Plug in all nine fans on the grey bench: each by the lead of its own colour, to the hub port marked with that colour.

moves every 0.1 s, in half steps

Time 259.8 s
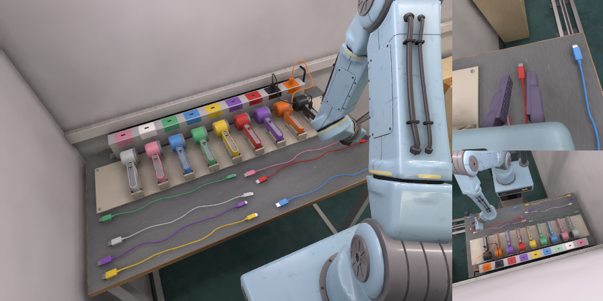C547 R601649393576558530538499407022e566539363

R503520499
hold
hold
hold
R507510510502500501500
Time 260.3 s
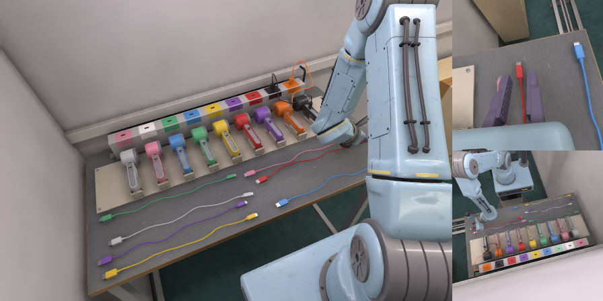C547 R601651393576557531538500407022e566541365

R517522516
R519530517
R516532514
R509528510
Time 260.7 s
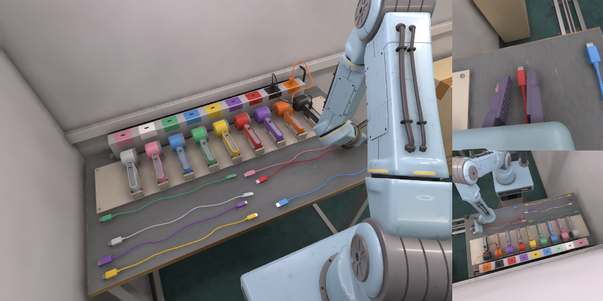C547 R605657397576557531537500407022e568547368

R503522503
R500512500
hold
R498506499500500500478
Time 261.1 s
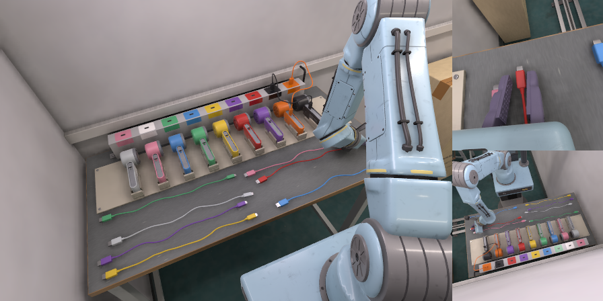C547 R605659397576557531537501407022e569549370

hold
hold
hold
hold
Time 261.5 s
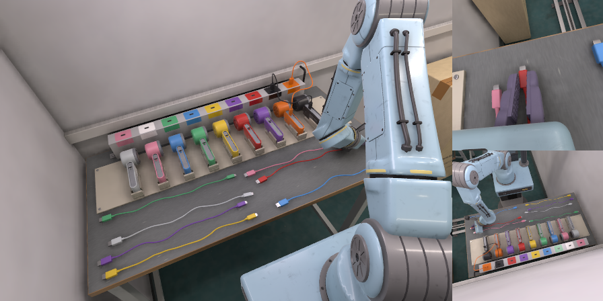C547 R605659397577556531537501407011e568550370

hold
hold
hold
R498494499
R497480501498500504500
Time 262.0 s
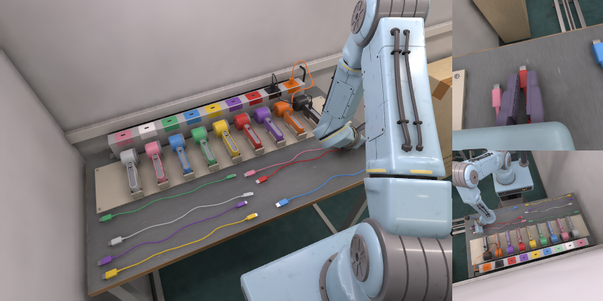C547 R605658397576557531537501407011e568549370

R488454503494506508500
R476440505488512512500e503438458
R463448510482518516500e511448461
R455462513478522521500e511464470
